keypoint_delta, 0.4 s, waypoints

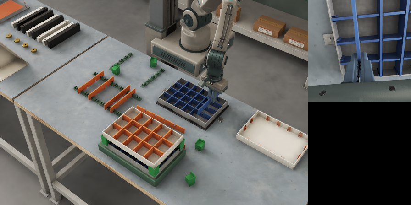R 250 1272 1332, 0 100 0, -78 0 63, 3. Base. Camera 1345, 0 70 72, 100 0 0

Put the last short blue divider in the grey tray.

R500509501496500502503500497 B500500500
